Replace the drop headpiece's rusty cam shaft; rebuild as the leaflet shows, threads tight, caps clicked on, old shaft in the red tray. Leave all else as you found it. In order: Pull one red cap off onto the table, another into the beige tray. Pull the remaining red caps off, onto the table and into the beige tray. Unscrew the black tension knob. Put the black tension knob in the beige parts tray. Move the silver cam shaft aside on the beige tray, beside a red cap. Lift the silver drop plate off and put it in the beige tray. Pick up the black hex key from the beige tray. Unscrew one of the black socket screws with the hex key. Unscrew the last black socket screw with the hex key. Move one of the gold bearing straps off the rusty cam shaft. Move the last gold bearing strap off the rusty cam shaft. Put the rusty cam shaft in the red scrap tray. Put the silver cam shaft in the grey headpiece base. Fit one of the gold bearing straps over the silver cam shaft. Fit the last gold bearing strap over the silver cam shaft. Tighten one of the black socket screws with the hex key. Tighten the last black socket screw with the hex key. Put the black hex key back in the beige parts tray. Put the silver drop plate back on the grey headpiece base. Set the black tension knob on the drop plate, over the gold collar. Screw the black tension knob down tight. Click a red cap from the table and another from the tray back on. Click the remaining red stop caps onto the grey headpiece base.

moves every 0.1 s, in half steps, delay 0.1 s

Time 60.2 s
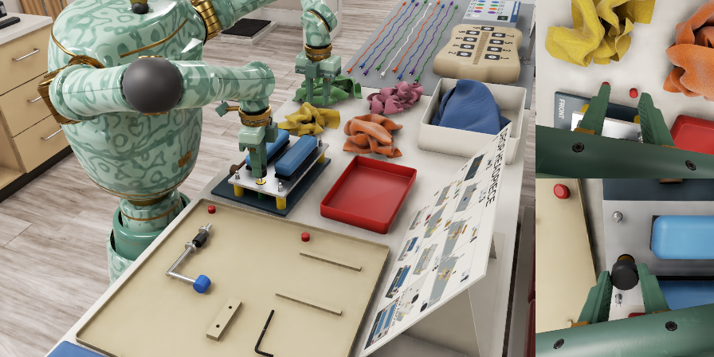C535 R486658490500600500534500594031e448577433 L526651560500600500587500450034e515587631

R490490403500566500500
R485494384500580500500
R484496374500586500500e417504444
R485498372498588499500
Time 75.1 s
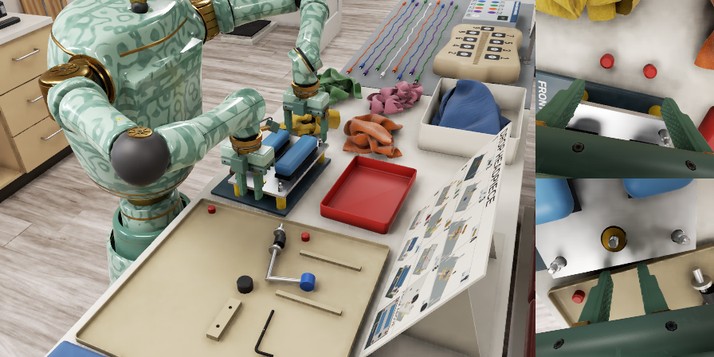C535 R481670483499600499587500451030e442603423 L517669544500600501587500451090e524594612

R501498505500500500540 L493498491
R506498510500500500520 L495498492500502500500
R506498513 L495500492
R506498513 L493500491
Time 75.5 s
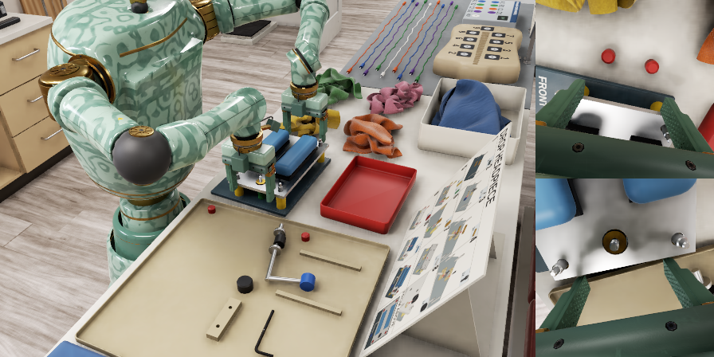C535 R481670485499600499587500451090e444603424 L516669542500600501586500450090e524594610

R506498513 L491500488
R509498517 L490500485
R509498520504500498500
hold
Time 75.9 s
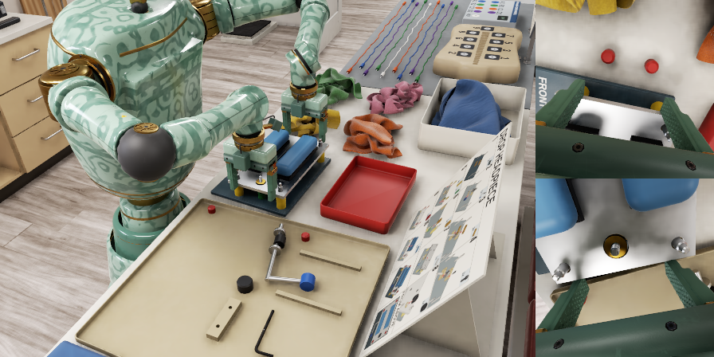C535 R481670485498600497587500450090e445602425 L516668542501600503586500450090e524594609

hold
R509482517 L490486485
R509468517507498497500 L490470485493502503500
R509458517 L490458485
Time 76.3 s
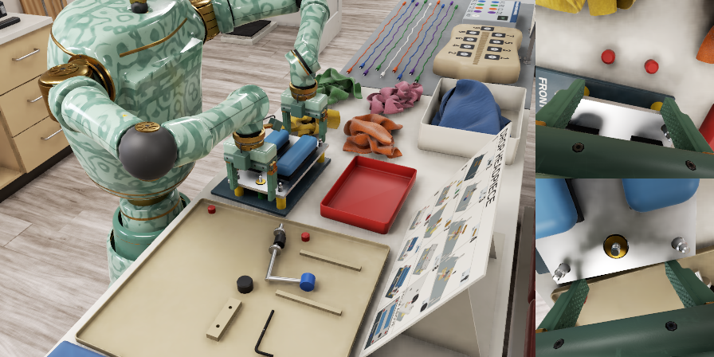C535 R482668485497600497587501450090e445601425 L516667542501600504586501450090e524593609

R506456517506498494500 L490456485
R509456517 L490456485
R508458514 L490458482
R500464500 L482464468
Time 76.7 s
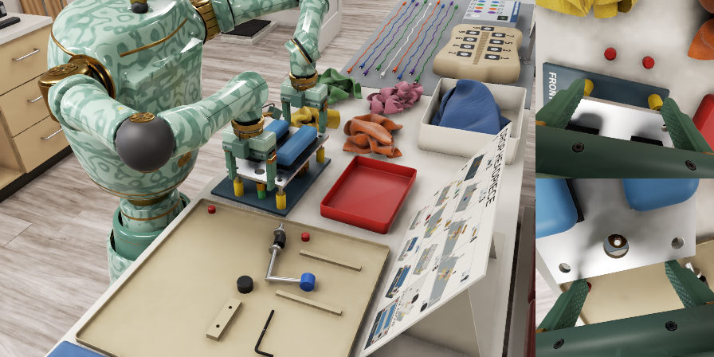C535 R481660485497600497587501450090e445596425 L516660542501600504586501449090e523588610

R493470484 L472470453495500501500
R487480471506496494500 L465478442
R483486466 L463484436
R483490466505496496500 L463488436492500502500
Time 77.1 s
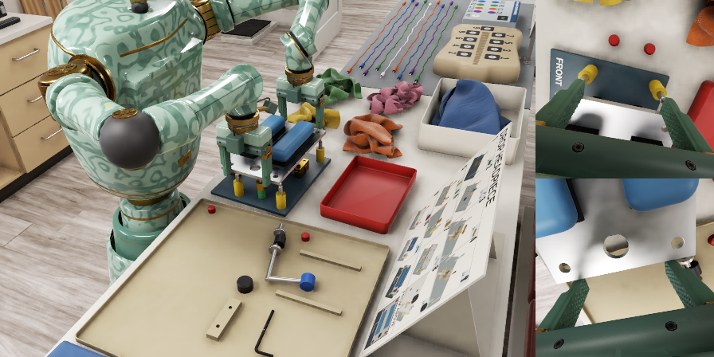C535 R478656478498600497587500451090e436594419 L512656535502600504587501450090e524586601

R483492466 L462490435
R483492466 L462492435492500502500
R481492465507496497500 L462492435492500502500
R481494465 L462492435
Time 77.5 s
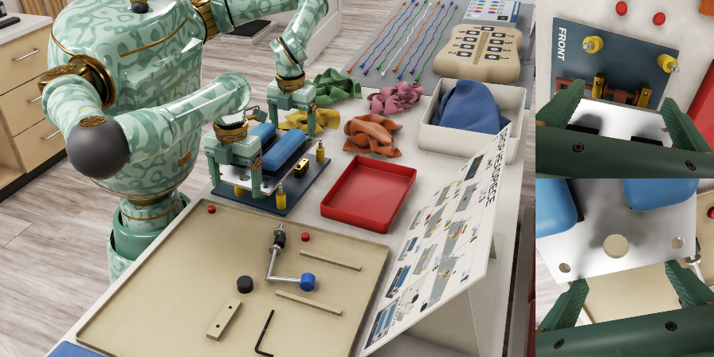C535 R473656467498600497588500452090e425593414 L506655525502600505587501451090e525587590

R479496464505496496500 L462492435492500502500
R481494465 L462492435
R481494465505496496500 L462492435490500501500
R481494465 L462492435
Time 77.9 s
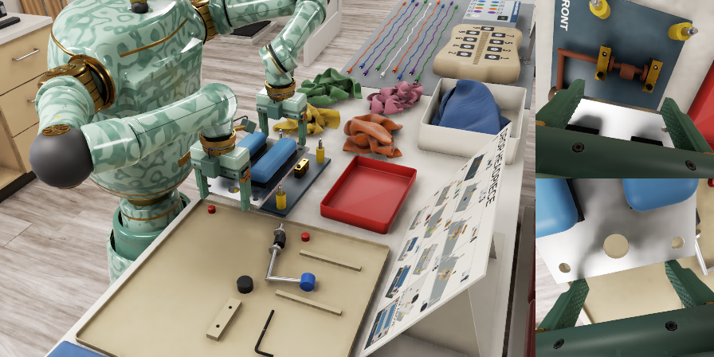C535 R467656457498600497588500453090e413594410 L500655515501600505588501452090e523587578

R479494464 L463492434492500502500
R479494464 L463492434
R480494467505496499500 L463492436
R482494471 L465492442489500503500
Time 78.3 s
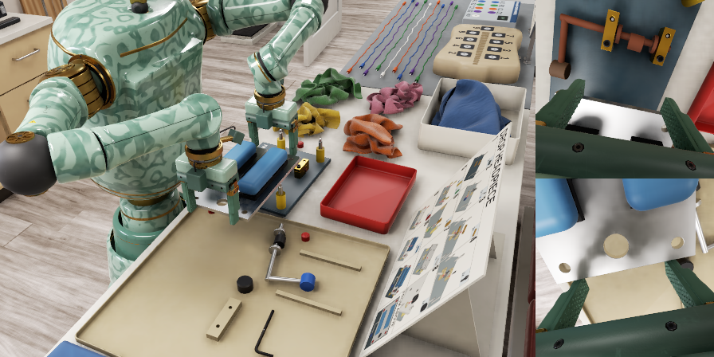C535 R462656446498600497589500454090e401595407 L494655505501600505588501453090e520588566

R485494477 L471492448
R492496493 L479492462
R500496507504498498500
hold
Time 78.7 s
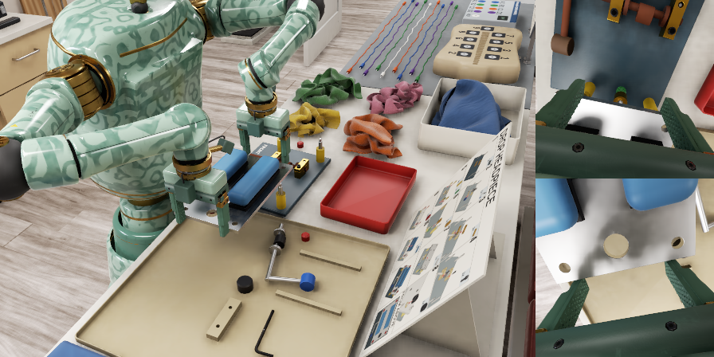C535 R459656440498600497589500454090e396595407 L490656499501600505589501453090e518588562

hold
R497494498 L481490465493500500500
R486494480 L469490447
R479494469507496497500 L462490435
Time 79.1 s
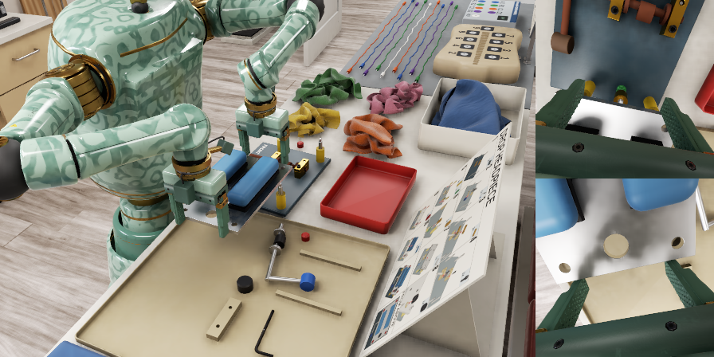C535 R458656437498600497589500455090e392596407 L489655496501600505589501454090e516588558

R479496469 L462490435
R481496470 L463492436489500503500
R479494469 L462492435
R477494468505496499500 L462490435492500502500
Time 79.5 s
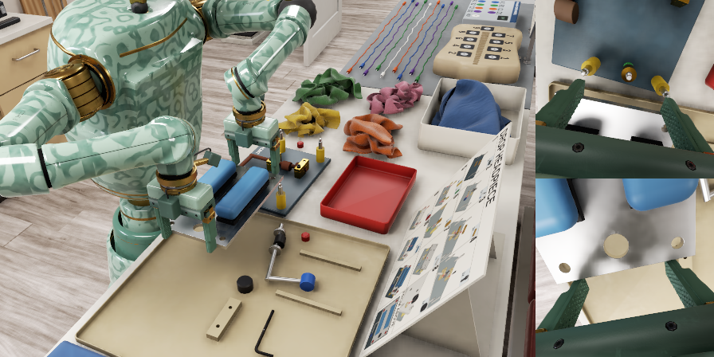C535 R453656427499600497590500455090e382598408 L483656486501600505589501455090e510589548

R477496468 L460490434492500502500
R479498469 L462494435
R480500472 L464498439490500501500
R485510482505496499500 L470506449
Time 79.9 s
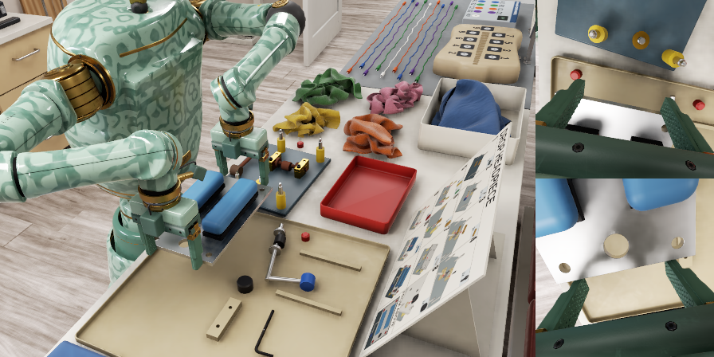C535 R447656417499600497590500456090e375600410 L477656476501600505590501455090e503590539

R491518495 L477514461
R499512506 L484510472
hold
hold
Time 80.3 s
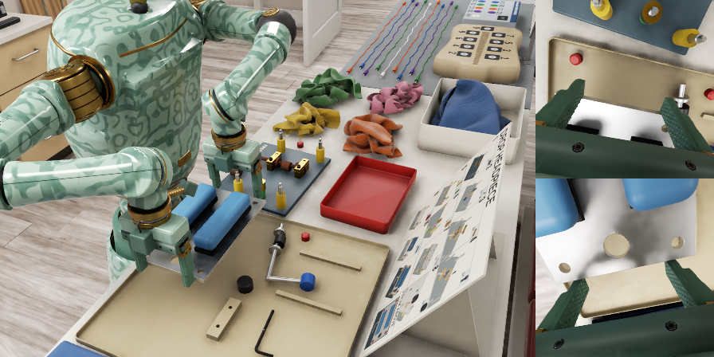C535 R445659412499600497590499457090e373601410 L475659472501600505590501456090e500593536

hold
R504516521 L490512485
R504536521 L489532484
R504546521 L489542484
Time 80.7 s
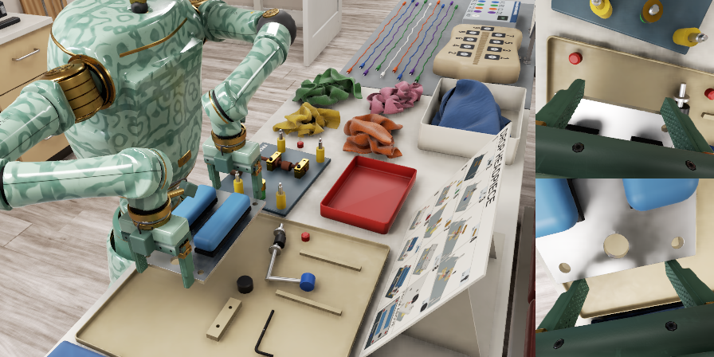C535 R445662412499600497590499457090e373601410 L475662472502600505590501456090e500595535

R505546519 L489540484
R504544521 L488542486
R504542521 L489540484
R506536522 L490532485
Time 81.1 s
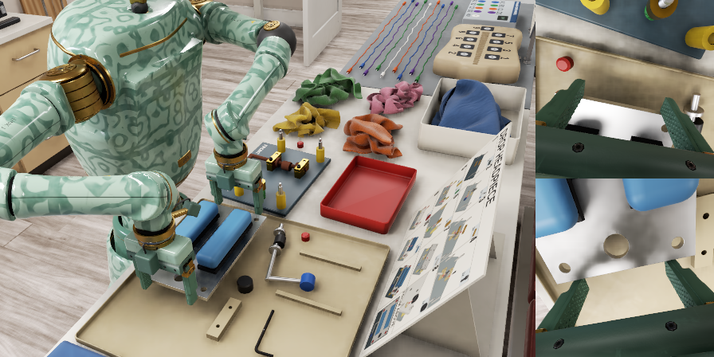C535 R445673412499600497590499457090e374603410 L475673472501600505590501456090e499602534

R506528522 L490524485
R504522521 L488520486
R505518519 L489514484
R505510519 L489506484
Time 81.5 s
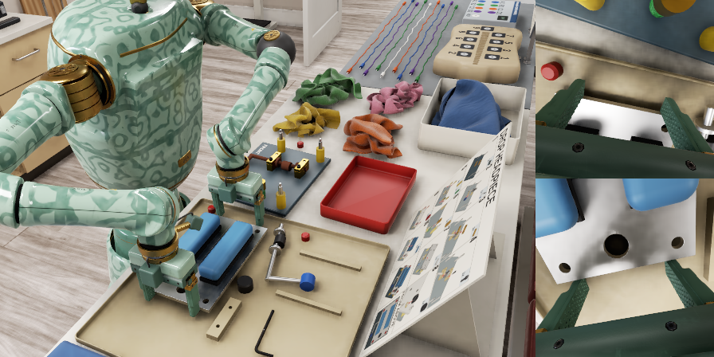C535 R445680412499600497590499457090e376604409 L475680472501600505590501456090e499606534

hold
R507498520
hold
R507498520505498499500 L490498485
hold
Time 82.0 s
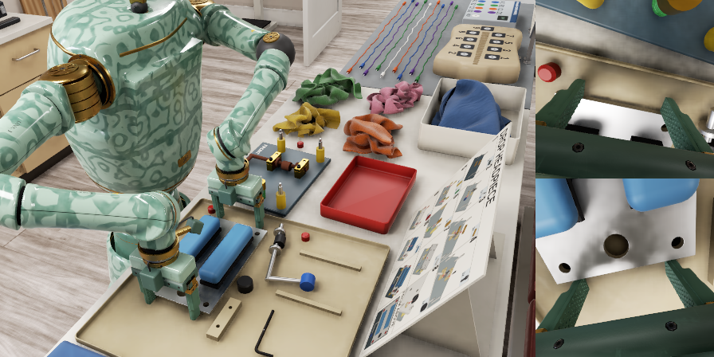C535 R445681412499600497590500457090e376604409 L475680472501600504590501456090e499606534

R506500517 L491498488
R502500513 L495498492
R499500506 L497498498
R496498500 L501496505
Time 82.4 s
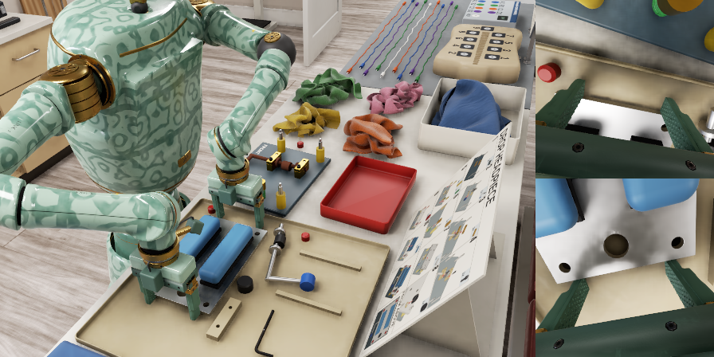C535 R444681412499600498590500457090e376604409 L475680472501600503590500456090e500606535

R492496493 L503494511
R493496491 L504494509
L501498505499500502500
R500498500
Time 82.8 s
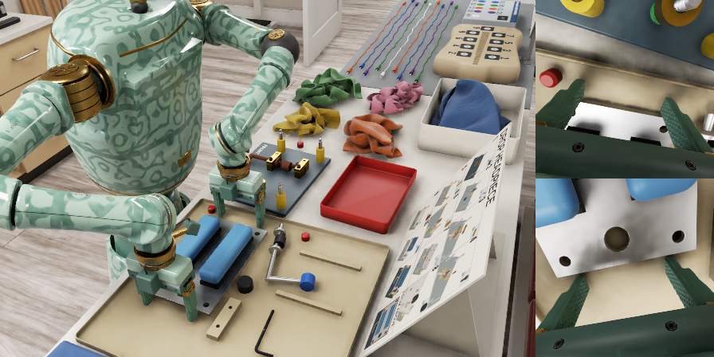C535 R444681411500600499591500458090e374604410 L475679473501600501590500455090e502605537

hold
L500498500
hold
R500490500500500500460 L500490500500500500460
R500476500500500500460 L499476502500500500460
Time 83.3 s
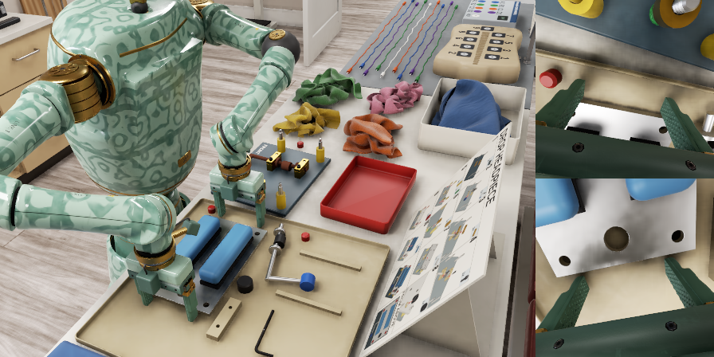C535 R444680411500600499591500458090e374604410 L475679473500600501590500455090e502605537

R500462500500502500460 L499462502500500500460
R502454501500508500471 L500452500500500500479
R514450499500528500500 L502434501498502499500
R531448495500560500500 L504410505497506501500
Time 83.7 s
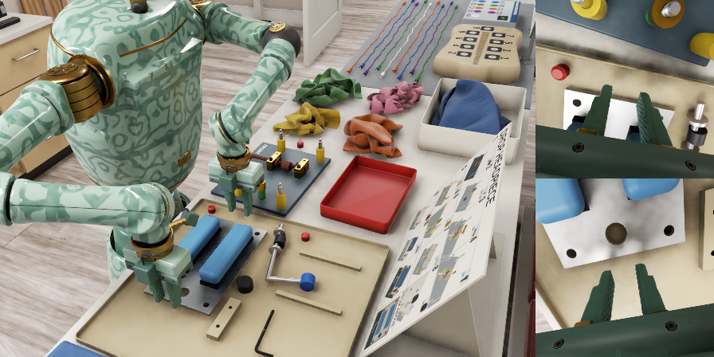C535 R444672411500600499588500453022e374603410 L475671473500600501589500455030e503598538

R545454494500586500500e539482488 L508390510496512502500
R551466493500600500500e553482489 L515380518492520505500
R553478489500604500500e552488491 L524380530484536507500
R552488491501602498500e551492493 L533390545475552506500
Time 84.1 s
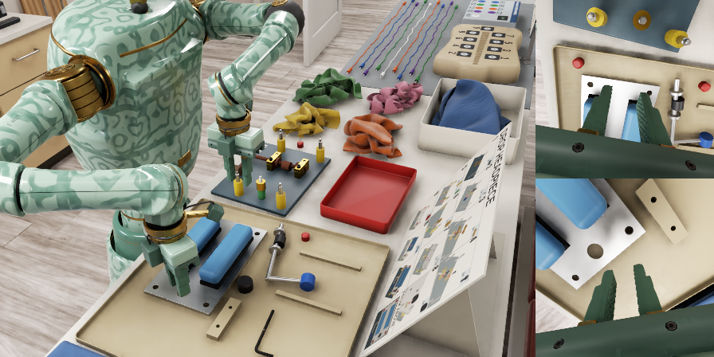C535 R454664409499600500543500410022e384600408 L478647476498600495583499445030e508584547

R552490491499602497500 L544410559466568506500
R553494492498604499500 L551438570459582503500
R553498492498604499500 L557464576453588497500
R552500491498604499500 L558484579450588491500
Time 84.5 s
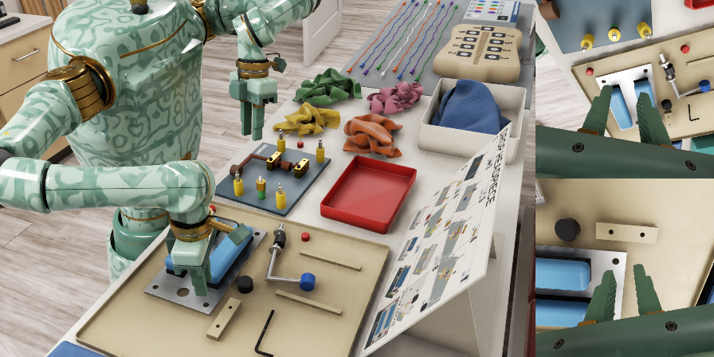C535 R465662407499600500468500405022e395599407 L487630489488595472545480413030e522584575

R550500490499604497500 L559492577445586486500
R552504491501602498500 L557496576444580481500
R552508491500602500500 L548500568449566479500
R552514491498602499500 L537502552460548481500
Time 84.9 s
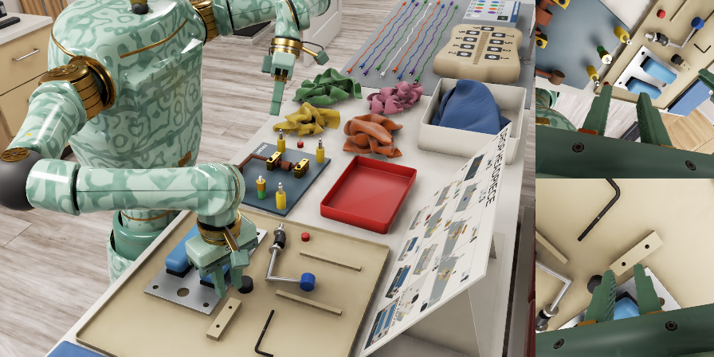C535 R477663405499600501411500454022e406601408 L500628505475581447486443419030e525597607

R550524490498600499500 L521502531475530487500
R547536491499596497500 L509500512490514494500
R537548492499578497500
R519552495500544500500
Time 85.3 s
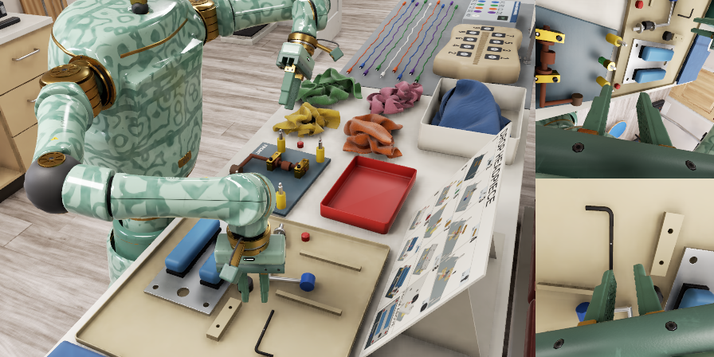C535 R487669403500600500403500524022e416607410 L504628511471574440467433433030e524601615

R505538499500516500500
R500518500
hold
hold
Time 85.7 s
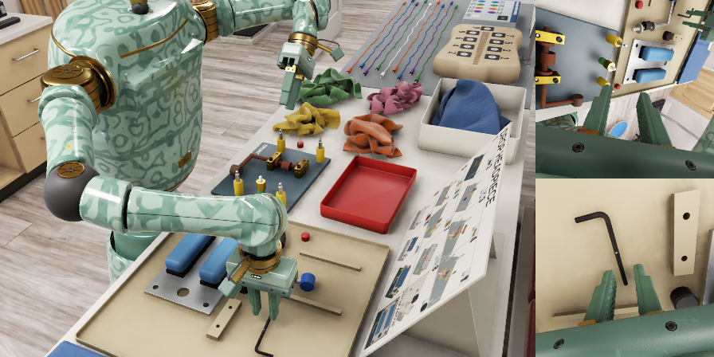C535 R489676403500600501407499536022e418610411 L504628510471575440467433433030e524601615

R504512500
R508524502498498499500
R508524502
R502518501
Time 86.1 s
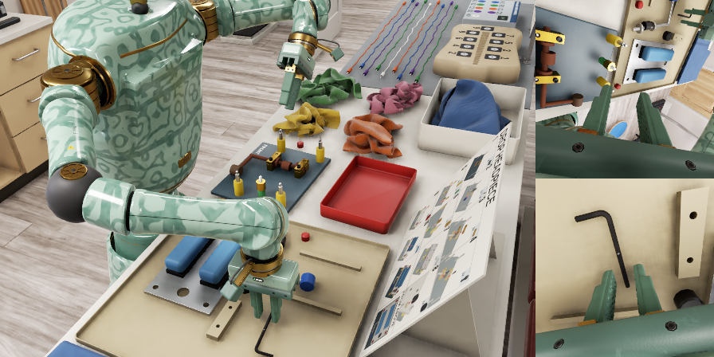C535 R490680403500600500406500535022e419612411 L504628510471575440467433433030e524601614

hold
hold
hold
R499502502500500500478
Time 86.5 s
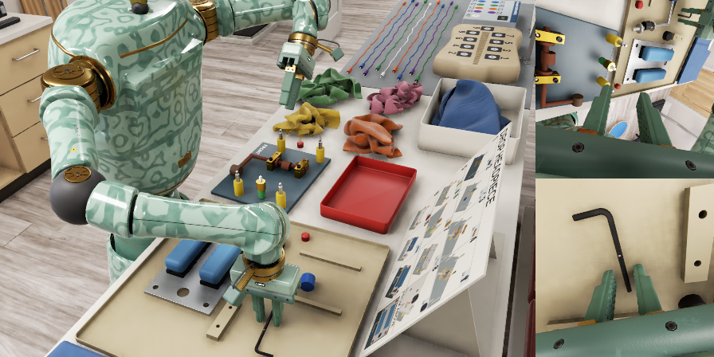C535 R490681403500600500406500535022e419612411 L504628511471575440467433433030e524601614

Re502494501
R500502500
hold
R500494500
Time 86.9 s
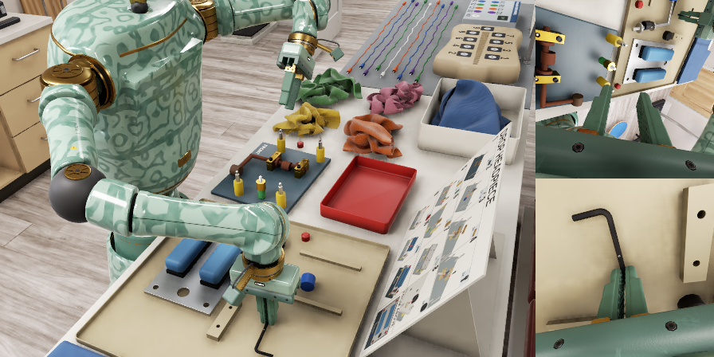C535 R490681403500600500406500535004e419611411 L504628511471575440467433433030e523600615

R500480500
R500462500
R499450502500498500500
R499432509503492499500
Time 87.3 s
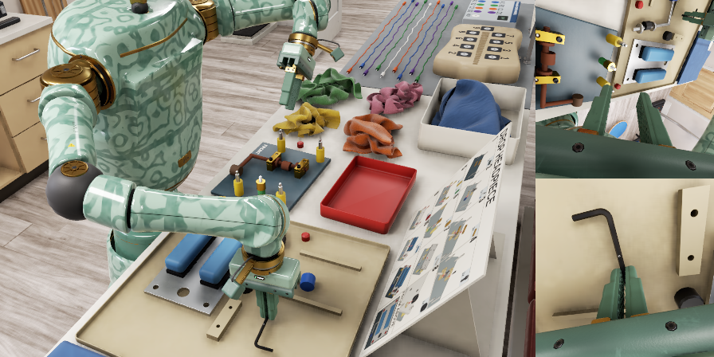C535 R490674403500600500406500535004e419608411 L504628510471575440467433433030e524600615

R499412521505482499500
R503400541508462495500
R506402569513440489500
R508420588516422484500
